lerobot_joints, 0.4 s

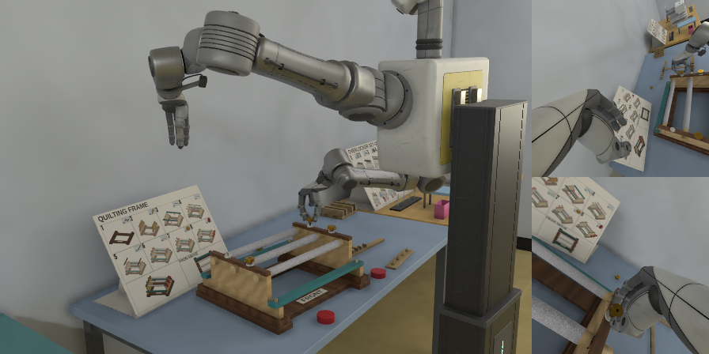R joints 24 29 -59 117 1 -87 70, 529 -92 195, 0 0 -100, 100 -1 0, 19, tips 15 31 134, 26 66 136, 7 65 135, -11 47 60. L joints 75 106 -72 121 113 -48 -12, 534 430 530, 0 0 -100, -76 64 0, 28, tips 15 -28 134, 25 -73 135, 7 -73 135, -11 -73 131. Torso joints 931. Base. Camera -598 1245 739, 69 -69 -22, -71 -70 -3
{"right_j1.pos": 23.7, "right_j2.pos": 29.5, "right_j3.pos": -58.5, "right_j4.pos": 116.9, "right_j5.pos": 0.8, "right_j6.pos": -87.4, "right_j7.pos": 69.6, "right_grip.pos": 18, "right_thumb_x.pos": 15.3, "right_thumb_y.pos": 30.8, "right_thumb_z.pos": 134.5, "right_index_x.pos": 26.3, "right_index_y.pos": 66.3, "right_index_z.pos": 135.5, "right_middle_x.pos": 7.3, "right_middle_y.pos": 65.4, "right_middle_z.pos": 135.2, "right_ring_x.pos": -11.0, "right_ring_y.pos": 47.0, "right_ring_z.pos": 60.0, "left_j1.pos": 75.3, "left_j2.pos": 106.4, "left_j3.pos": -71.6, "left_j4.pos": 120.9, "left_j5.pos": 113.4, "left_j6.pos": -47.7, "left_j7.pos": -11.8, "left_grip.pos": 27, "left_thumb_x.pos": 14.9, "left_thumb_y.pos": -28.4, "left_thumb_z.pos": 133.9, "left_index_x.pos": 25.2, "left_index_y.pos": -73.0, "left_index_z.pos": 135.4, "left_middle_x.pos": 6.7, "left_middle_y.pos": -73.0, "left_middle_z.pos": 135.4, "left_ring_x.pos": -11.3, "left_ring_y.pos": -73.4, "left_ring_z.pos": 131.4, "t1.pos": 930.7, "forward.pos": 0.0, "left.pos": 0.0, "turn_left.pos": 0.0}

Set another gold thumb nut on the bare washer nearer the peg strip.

{"right_j1.pos": 23.0, "right_j2.pos": 29.4, "right_j3.pos": -58.8, "right_j4.pos": 115.8, "right_j5.pos": 0.0, "right_j6.pos": -86.0, "right_j7.pos": 69.7, "right_grip.pos": 4, "right_thumb_x.pos": 16.3, "right_thumb_y.pos": 42.8, "right_thumb_z.pos": 131.5, "right_index_x.pos": 24.5, "right_index_y.pos": 57.6, "right_index_z.pos": 132.6, "right_middle_x.pos": 6.4, "right_middle_y.pos": 61.4, "right_middle_z.pos": 133.7, "right_ring_x.pos": -10.9, "right_ring_y.pos": 46.3, "right_ring_z.pos": 60.4, "left_j1.pos": 75.3, "left_j2.pos": 106.4, "left_j3.pos": -71.6, "left_j4.pos": 120.9, "left_j5.pos": 113.4, "left_j6.pos": -47.7, "left_j7.pos": -11.8, "left_grip.pos": 27, "left_thumb_x.pos": 14.5, "left_thumb_y.pos": -27.7, "left_thumb_z.pos": 134.6, "left_index_x.pos": 25.2, "left_index_y.pos": -73.0, "left_index_z.pos": 135.4, "left_middle_x.pos": 6.7, "left_middle_y.pos": -72.9, "left_middle_z.pos": 135.4, "left_ring_x.pos": -11.3, "left_ring_y.pos": -73.8, "left_ring_z.pos": 131.3, "t1.pos": 930.7, "forward.pos": -0.1, "left.pos": 0.1, "turn_left.pos": 0.0}
